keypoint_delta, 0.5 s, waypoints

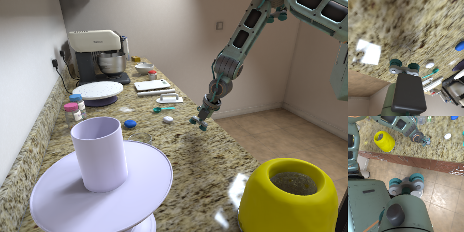R 396 49 931, -30 77 -56, -71 21 67, 40. L 86 426 777, -39 90 19, -81 -43 39, 0. Camera 1384, -1 44 90, 100 2 0

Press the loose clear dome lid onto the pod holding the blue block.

R500500500 L496512501500500500500500500
